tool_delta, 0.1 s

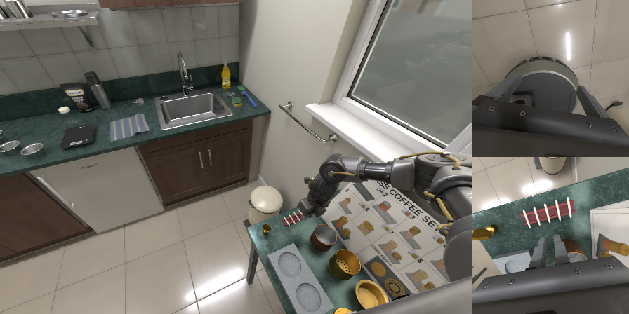R 296 728 408, -1 100 4, 93 0 37, 16. L -298 1101 -185, 0 99 11, 0 -11 99, 110. Base. Camera 1624, 0 69 72, 100 0 0

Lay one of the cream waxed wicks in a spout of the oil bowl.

R511506521500494500500 L500500500 B500500500
